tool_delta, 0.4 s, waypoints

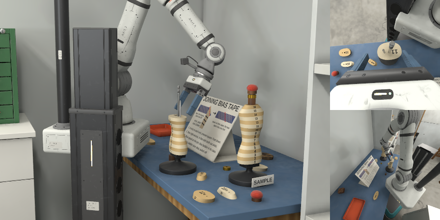R 68 272 1639, -49 85 -19, -37 0 93, 97. Base. Camera 495, 0 17 99, 100 -1 0

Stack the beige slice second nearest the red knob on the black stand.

R496412492500500500500 B500500500
